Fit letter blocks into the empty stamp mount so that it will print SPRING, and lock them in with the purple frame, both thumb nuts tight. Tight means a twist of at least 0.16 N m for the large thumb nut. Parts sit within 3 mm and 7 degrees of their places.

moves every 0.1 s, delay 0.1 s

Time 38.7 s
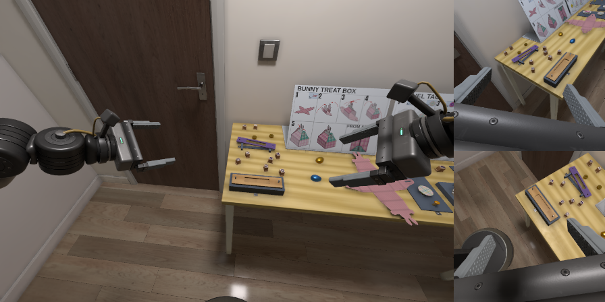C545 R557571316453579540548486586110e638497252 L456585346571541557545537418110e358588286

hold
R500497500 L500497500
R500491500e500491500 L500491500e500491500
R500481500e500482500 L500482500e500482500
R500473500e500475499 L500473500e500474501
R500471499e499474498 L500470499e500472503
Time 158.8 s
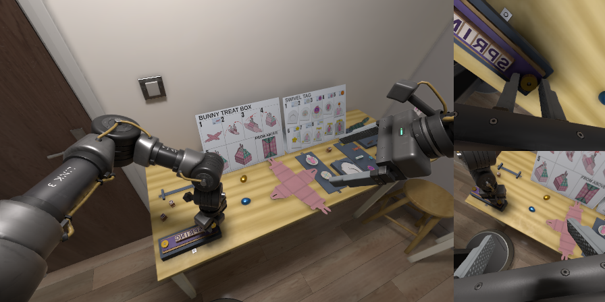C545 R557571316453579540548486586110e638497252 L485667322500600500553500585031e432572333

L500500500500440500500e502499500
L500499500500440500500
L500500499500440500500e501500500
L499500500500439500500e499497501
L500499500500440500500
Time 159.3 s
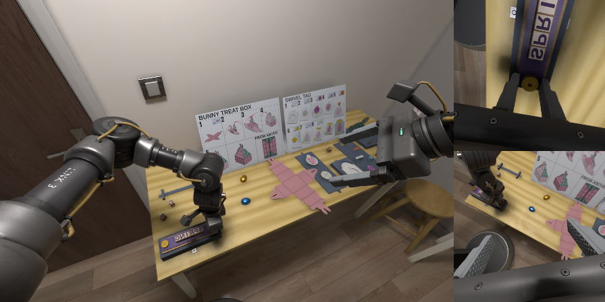C545 R557571316453579540548486586110e637497252 L485667322500600500458500591031e432573333

L500500499499440500500
L500500500500452500500
L499500501500472500500
L500500500
hold
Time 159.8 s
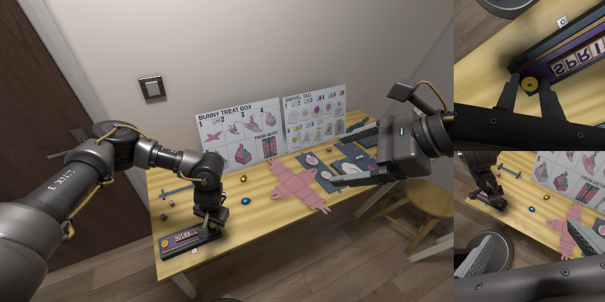C545 R557571316453579540548486586110e637497252 L485667322500600500408500539031e431575332

L500500500500501500481
L500500500
hold
hold
hold
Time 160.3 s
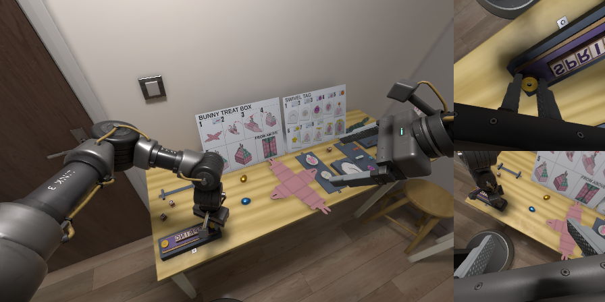C545 R557571316453579540548486586110e637497252 L485667322500600500408500539022e431575332

hold
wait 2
L500500500500523500500e502492502
L500500500500546500500
L500500500500560500500
L500500500500561500500
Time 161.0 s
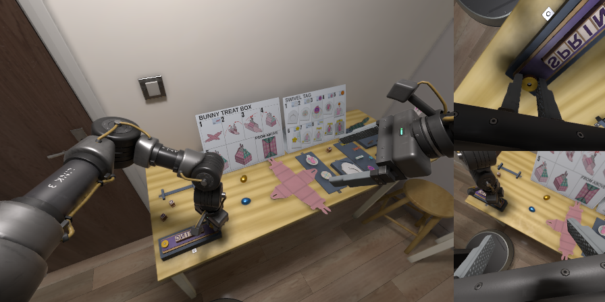C545 R557571316453579540548486586110e637497252 L485667322500600500429500570022e432573333

L500500500500562500500e504486503
L500500500500563500500
L500500500500564500500
L500500500500563500500
L500500500500562500500e507486502
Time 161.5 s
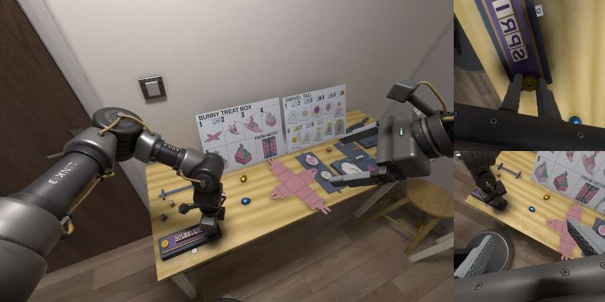C545 R557571316453579540548486586110e637497252 L485667322500600500534500594022e434567334

L500500500500562500500
L500500500500562500500
L500500500500563500500
L500500501500563500500e509486501
L500500501500563500500e505490501
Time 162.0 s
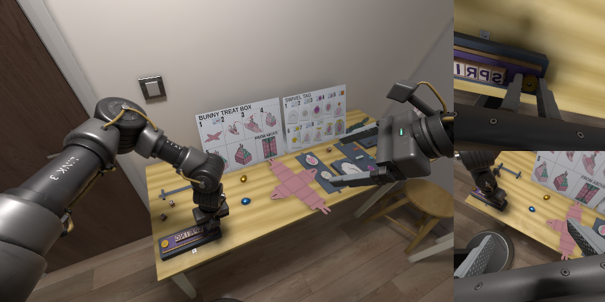C545 R557571316453579540548486586110e638497252 L485667322500600500596500530022e437562334

L500500501500562500500e503497500
L500500500500562500500
L500500500500563500500e500500500
L501500500500563500500
L501500500500563500500e499502500
